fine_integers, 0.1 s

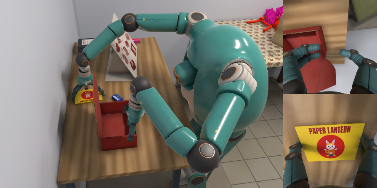R 612 -217 12, 1 -2 -100, 99 11 1, 126, tips 0 -80 142, 12 82 142, -12 82 142. L 422 218 158, 17 -8 -98, 19 98 -5, 45, tips 0 32 129, 12 -30 131, -12 -31 130. Base. Camera 481 933 915, -11 -78 -62, -99 14 0
61159,-21706,1163,20875,23235,-81,12610,0,-7987,14235,1152,8195,14159,-1151,8172,14171,42223,21833,15840,2788,29531,-987,4520,0,3178,12939,1152,-3032,13070,-1151,-3072,13024,0,0,0

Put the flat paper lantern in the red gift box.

61159,-21706,1563,20876,23234,-82,12610,0,-6786,14701,1151,7322,14526,-1151,7233,14553,42249,21831,15841,2788,29532,-985,4486,0,3172,12941,1152,-3015,13080,-1151,-3080,13015,-2,1,0
